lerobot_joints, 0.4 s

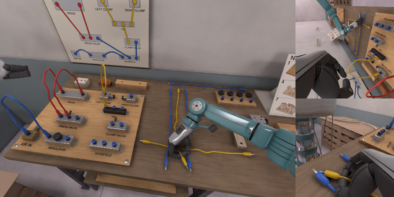R joints 47 35 -63 75 100 -84 -59, 348 -171 -4, -50 -6 -86, -9 100 -1, 0, tips 19 33 106, 21 50 107, 7 43 73. L joints 50 66 -22 101 108 -66 -96, 526 315 336, 75 -15 -64, 20 98 0, 0, tips 18 -36 106, 18 -58 108, 7 -43 74. Torso joints 348. Base. Head -7 46. Camera 134 -10 585, 69 -9 -72, -13 -99 0
{"right_j1.pos": 46.9, "right_j2.pos": 35.4, "right_j3.pos": -62.7, "right_j4.pos": 75.1, "right_j5.pos": 100.2, "right_j6.pos": -84.1, "right_j7.pos": -58.5, "right_grip.pos": 0, "right_thumb_x.pos": 18.8, "right_thumb_y.pos": 33.3, "right_thumb_z.pos": 105.5, "right_index_x.pos": 20.9, "right_index_y.pos": 49.7, "right_index_z.pos": 107.5, "right_middle_x.pos": 6.6, "right_middle_y.pos": 43.5, "right_middle_z.pos": 73.3, "left_j1.pos": 49.7, "left_j2.pos": 65.9, "left_j3.pos": -21.6, "left_j4.pos": 101.4, "left_j5.pos": 108.3, "left_j6.pos": -66.5, "left_j7.pos": -96.5, "left_grip.pos": 0, "left_thumb_x.pos": 17.8, "left_thumb_y.pos": -36.2, "left_thumb_z.pos": 106.3, "left_index_x.pos": 18.4, "left_index_y.pos": -57.6, "left_index_z.pos": 107.9, "left_middle_x.pos": 6.5, "left_middle_y.pos": -43.2, "left_middle_z.pos": 73.9, "t1.pos": 347.8, "forward.pos": 0.0, "left.pos": 0.0, "turn_left.pos": 0.0, "pan.pos": -7.3, "tilt.pos": 45.9}

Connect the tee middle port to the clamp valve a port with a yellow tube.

{"right_j1.pos": 47.0, "right_j2.pos": 36.1, "right_j3.pos": -62.2, "right_j4.pos": 76.4, "right_j5.pos": 100.9, "right_j6.pos": -84.6, "right_j7.pos": -57.7, "right_grip.pos": 0, "right_thumb_x.pos": 20.9, "right_thumb_y.pos": 57.4, "right_thumb_z.pos": 91.0, "right_index_x.pos": 24.5, "right_index_y.pos": 29.4, "right_index_z.pos": 89.6, "right_middle_x.pos": 6.6, "right_middle_y.pos": 43.8, "right_middle_z.pos": 69.0, "left_j1.pos": 49.7, "left_j2.pos": 65.9, "left_j3.pos": -21.6, "left_j4.pos": 101.4, "left_j5.pos": 108.3, "left_j6.pos": -66.5, "left_j7.pos": -96.4, "left_grip.pos": 0, "left_thumb_x.pos": 17.8, "left_thumb_y.pos": -36.1, "left_thumb_z.pos": 106.8, "left_index_x.pos": 19.1, "left_index_y.pos": -57.9, "left_index_z.pos": 108.3, "left_middle_x.pos": 6.5, "left_middle_y.pos": -43.2, "left_middle_z.pos": 74.0, "t1.pos": 347.7, "forward.pos": 0.0, "left.pos": 0.0, "turn_left.pos": 0.0, "pan.pos": -7.3, "tilt.pos": 45.9}
